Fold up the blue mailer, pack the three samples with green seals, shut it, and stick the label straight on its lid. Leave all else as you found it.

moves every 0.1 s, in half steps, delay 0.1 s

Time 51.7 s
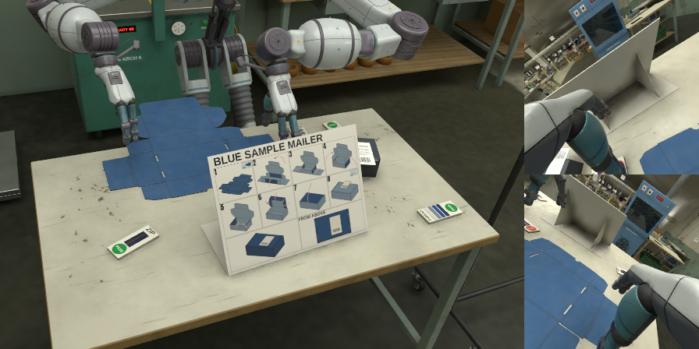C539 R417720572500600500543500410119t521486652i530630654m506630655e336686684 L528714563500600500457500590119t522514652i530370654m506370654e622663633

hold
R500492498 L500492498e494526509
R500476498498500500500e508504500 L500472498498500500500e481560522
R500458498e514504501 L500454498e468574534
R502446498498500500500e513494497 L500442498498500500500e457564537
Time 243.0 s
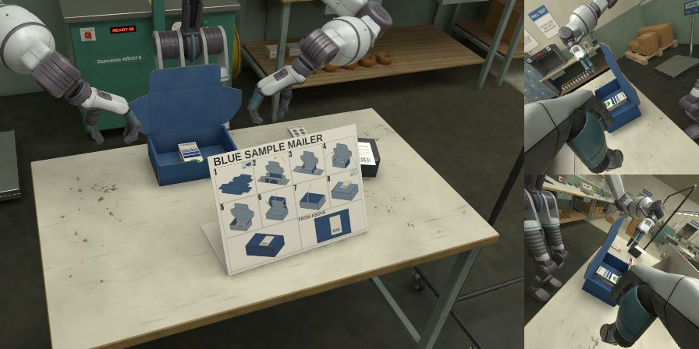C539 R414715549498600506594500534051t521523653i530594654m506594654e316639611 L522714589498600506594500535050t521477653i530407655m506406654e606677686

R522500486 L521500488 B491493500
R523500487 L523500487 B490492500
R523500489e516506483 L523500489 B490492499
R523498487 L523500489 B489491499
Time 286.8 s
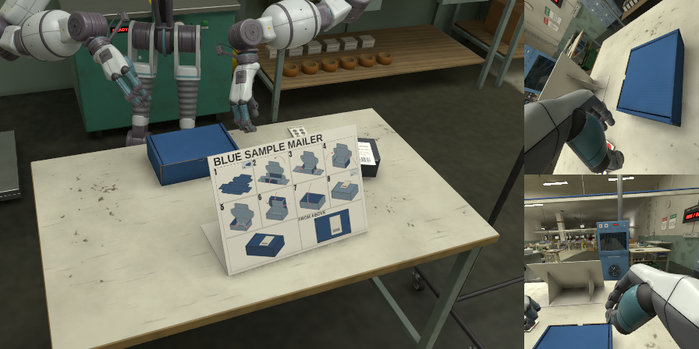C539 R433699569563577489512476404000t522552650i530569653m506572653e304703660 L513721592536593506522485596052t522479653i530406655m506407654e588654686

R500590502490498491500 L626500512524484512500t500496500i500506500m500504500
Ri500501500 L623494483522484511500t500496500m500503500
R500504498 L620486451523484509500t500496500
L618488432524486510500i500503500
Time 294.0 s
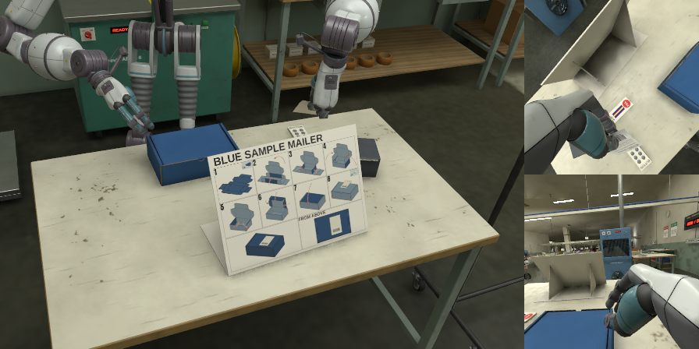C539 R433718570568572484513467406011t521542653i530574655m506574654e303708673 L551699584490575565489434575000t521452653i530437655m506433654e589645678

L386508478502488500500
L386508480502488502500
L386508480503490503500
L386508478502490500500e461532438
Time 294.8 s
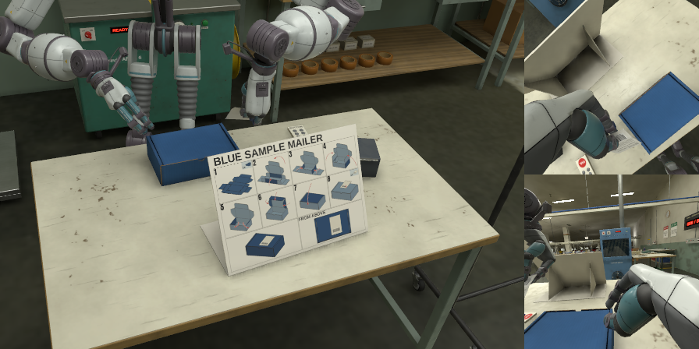C539 R433718569568572484513467406011t521542653i530574655m506574654e303708673 L502703575479573565479432570000t521452653i530437655m506433654e574660653

L388508481502488500500e453504434
L388508481500490500500e445516436
L386508480500490500500e443514436
L411508486502492500500e461498448
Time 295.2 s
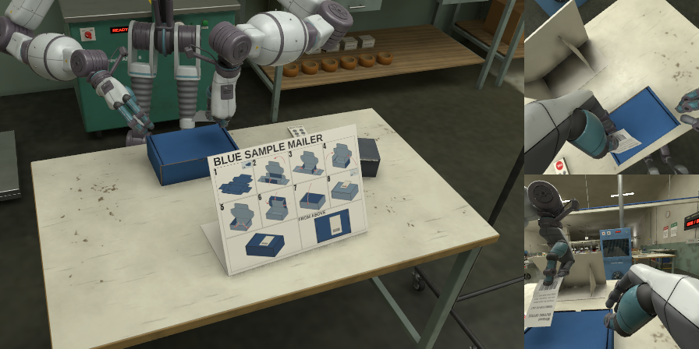C539 R433717569568572484513467406011t521542653i530574655m506574654e303708673 L477704571475572564473431567000t521452653i530437655m506433654e564662639

L457500492500496502500e483490474
hold
hold
hold
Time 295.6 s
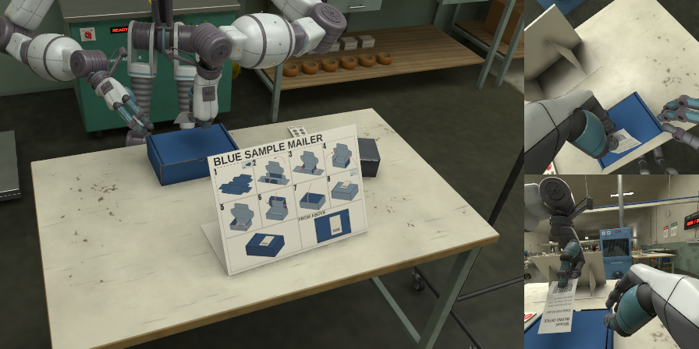C539 R433718569568572484513467406011t521542653i530574655m506574654e303708673 L468705569473572564471431566000t521452653i530437655m506433654e558661632

hold
hold
L498500498i500505498m500503498
L500500498
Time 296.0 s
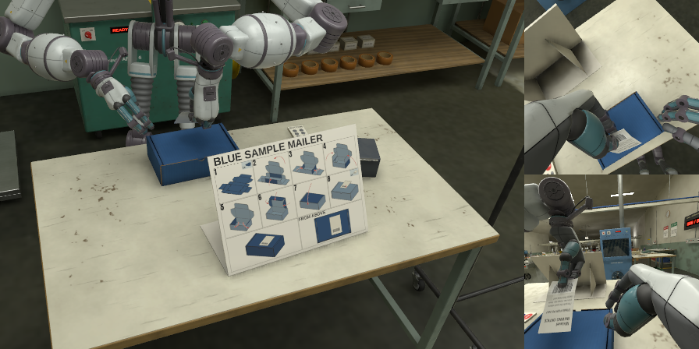C539 R433718569568572484513467406011t521542653i530574655m506574654e303708673 L468705569472572564472431566000t521452653i530437655m506433654e559662632

hold
hold
hold
L497516505503496495500
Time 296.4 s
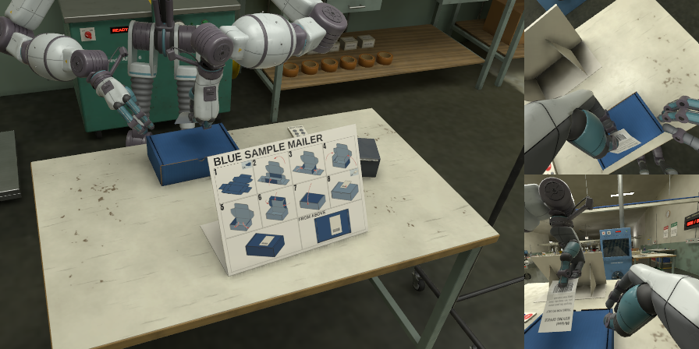C539 R433718569568572484513467406011t521542653i530574655m506574654e303708673 L468705569472572563472431566000t521452653i530437655m506434653e558662632

L493532511504494491500
L491542512505492489500
L493536511505492489500e492498490
L496522507504496493500e496490491
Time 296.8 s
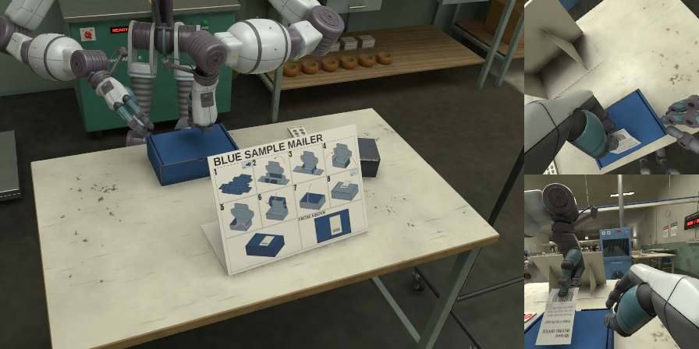C539 R433718569568572484513467406011t521542653i530574655m506574654e303708673 L467711571474572564464431563000t521452653i530437655m506434653e557664631

hold
L500500500
hold
hold
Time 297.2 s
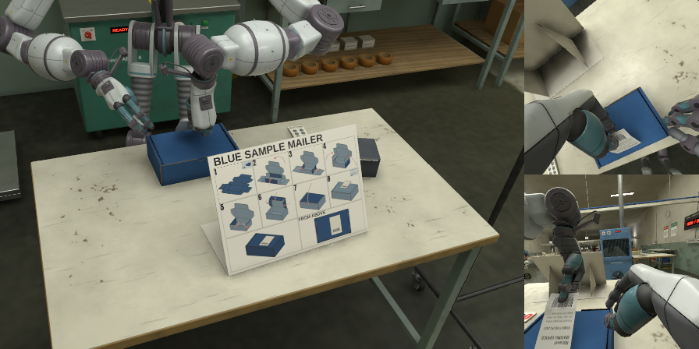C539 R433718569568572484513467406011t521542653i530574655m506574654e303708673 L467713572475572565462431561000t521452653i530437655m506434653e556662630

hold
hold
L500498500
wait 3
L500510498500498498500
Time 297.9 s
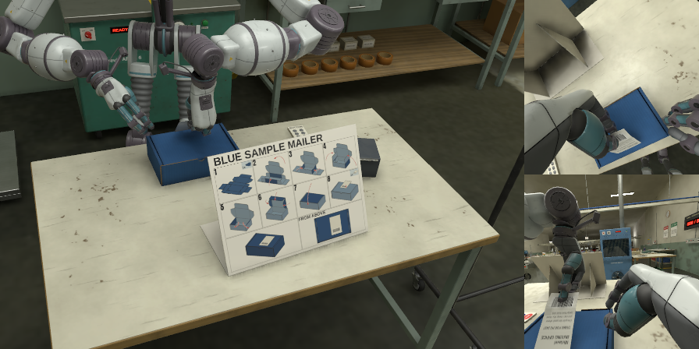C539 R433718569568572484513467406011t521542653i530574655m506574654e303708673 L467713572475572565462431562000t521452653i530437655m506434653e556662630

R505504503 L503520497501498496500
R534520522 L506532491504498499500
R559536538 L508538481506498501500
R548530531 L511540480505498503500
